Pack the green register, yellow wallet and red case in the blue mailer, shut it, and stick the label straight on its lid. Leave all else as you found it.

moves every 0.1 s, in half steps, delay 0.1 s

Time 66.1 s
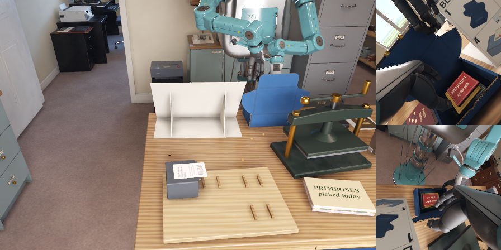C532 R574626548484595474568530566038t515520624i521574626m504574625e519568593 L605651568504600500514499599055t515490625i521421626m504420626e670611629

L500466500503536493500t500492500i500504500m500505500
L500466500503538493500t500496499i500506499m500503499
L498468501501538494500t500500499i500502500m500502500
L497466499502536496500t500499500i500501500
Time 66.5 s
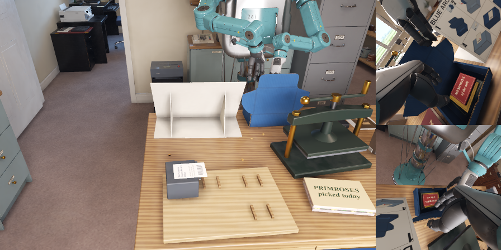C532 R574626548484595474568530566038t515520624i521574626m504574625e519568593 L605644568509600500540497592039t515481624i521428625m504426625e675606624

L499466498504536495500t500490499i500505499m500503500
L499466498503536493500t500499500i500499500m500501500
L500468500501536494500t500501500
L502470499501536494500m500499500
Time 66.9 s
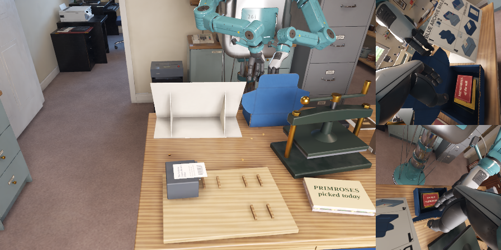C532 R574626548484595474568530566038t515520624i521574626m504574625e519568593 L605637568513599498563494578034t515478624i521429625m504428625e678601619

L503470498503536493500t500501500e514466475
L507474495503536493500e516466477
L510478493503536493500
L513480494502536496500
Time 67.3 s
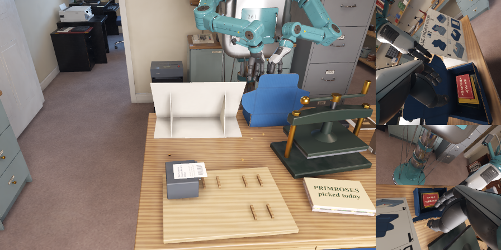C532 R574626548484595474568530566038t515520624i521574626m504574625e519568593 L606631567516599495581489558038t515480624i521427625m504427625e681594615

L514482493502536496500
L516486491503534493500
L516488489503536493500
L521492488501536494500
